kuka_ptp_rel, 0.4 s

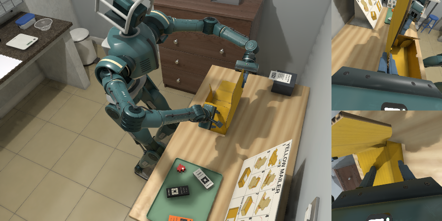R joints 102 43 -122 101 113 -28 45, 512 -98 105, 25 59 -77, 1 -80 -60, 62. L joints 75 39 -75 67 132 -66 -77, 578 112 174, 3 -85 -52, -100 0 -4, 3. Torso joints 376. Base. Camera 727 -926 1153, -34 57 -75, 90 43 -8

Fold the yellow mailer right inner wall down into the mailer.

R: PTP_REL {A1 3.05, A2 -11.38, A3 -2.50, A4 -1.02, A5 -20.55, A6 -9.51, A7 23.40}
R: GRIP(60.0)
L: PTP_REL {A1 0.12, A2 -0.08, A3 -0.04, A4 -0.10, A5 0.01, A6 -0.06, A7 0.08}
L: GRIP(0.0)
SET_torso({t1 -0.9})
